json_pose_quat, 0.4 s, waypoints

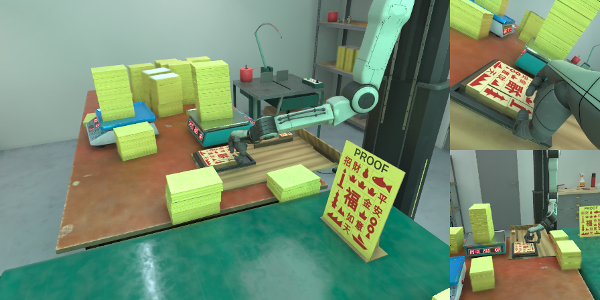R 452 -362 828, 11 -28 -95, -23 -94 25, 18, tips 22 30 128, 23 82 131, 8 53 89, -13 49 79. Base. Camera 1111 614 1439, -48 -76 -44, -83 55 -4
{"arm": {"position": [0.452, -0.362, 0.828], "rotation": [0.135, 0.983, -0.106, 0.070], "gripper": 0.018, "thumb": [0.022, 0.030, 0.128], "index": [0.023, 0.082, 0.131], "middle": [0.008, 0.053, 0.089], "ring": [-0.013, 0.049, 0.079]}, "base": [0.000, 0.000, 0.000]}

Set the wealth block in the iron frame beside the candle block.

{"arm": {"position": [0.381, -0.374, 0.840], "rotation": [0.096, 0.992, 0.045, 0.073], "gripper": 0.039, "thumb": [0.017, 0.016, 0.142], "index": [0.019, 0.096, 0.143], "ring": [-0.013, 0.049, 0.080]}}
